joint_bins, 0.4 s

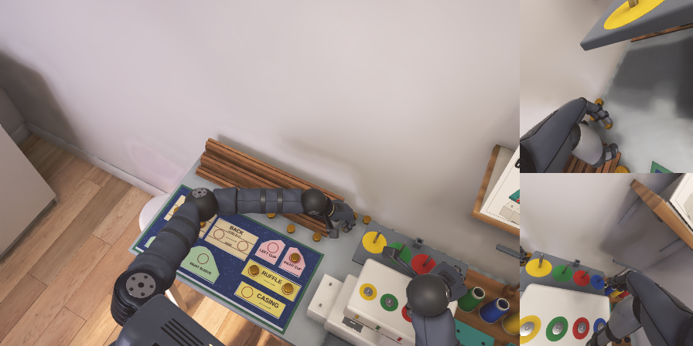R joints 92 34 -62 95 -118 99 -128, 599 -147 1108, 0 0 -100, 100 0 0, 96, tips 15 -12 123, 21 106 124, 4 106 125, -13 107 122, -28 104 102. L joints 66 35 -70 77 58 -59 27, 667 166 821, -7 -3 -100, -96 28 5, 35, tips 14 -22 124, 23 -72 125, 6 -72 125, -10 -40 66, -22 -39 59. Torso joints 632. Camera 115 -188 2085, 32 45 -83, 80 -60 -2

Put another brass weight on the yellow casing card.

128 128 128 128 128 128 128 255 128 128 128 128 128 128 128 128 128 128 128 128 128 128 128 129 113 127 84 151 161 61 93 128 128 128 128 128 128 128 128 128 128 128 128 128 128 128 128
